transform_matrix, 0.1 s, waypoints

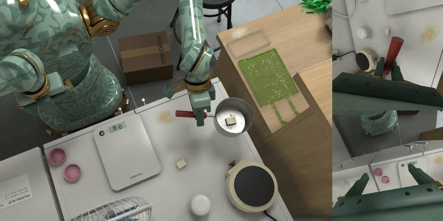R 411 29 205, 0 0 -100, 0 100 0, 110. L 597 397 155, 49 -8 -87, -84 24 -49, 18. Camera 798 202 997, -30 13 -95, 39 92 1
right matrix: -1.000 0.000 0.001 0.411 0.000 1.000 -0.001 0.029 -0.001 -0.001 -1.000 0.205; gripper: 0.110
left matrix: -0.244 -0.839 0.486 0.597 -0.968 0.238 -0.077 0.397 -0.051 -0.490 -0.870 0.155; gripper: 0.018

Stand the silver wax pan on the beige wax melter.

right matrix: -1.000 0.000 -0.001 0.411 0.000 1.000 0.000 0.028 0.001 0.000 -1.000 0.205
left matrix: -0.202 -0.846 0.494 0.624 -0.978 0.198 -0.061 0.395 -0.046 -0.496 -0.867 0.155; gripper: 0.000
